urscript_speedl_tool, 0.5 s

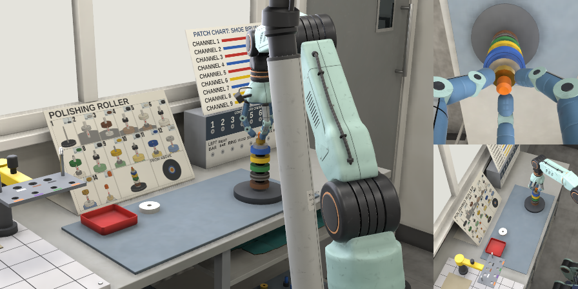R 123 461 1612, 0 100 0, -26 0 96, 24, tips 0 -21 147, 17 10 147, -17 10 147. Base. Camera 1457, 0 29 96, 100 0 0

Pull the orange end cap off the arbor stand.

speedl(in_tool([0.000, 0.000, 0.000, 0.00, 0.00, 0.00]), a=5)
rq_move(255)
set_thumb([0.000, 0.008, 0.000])
set_index([-0.017, -0.009, 0.001])
set_middle([0.005, -0.001, -0.001])
set_base([0.000, 0.000, 0.000])
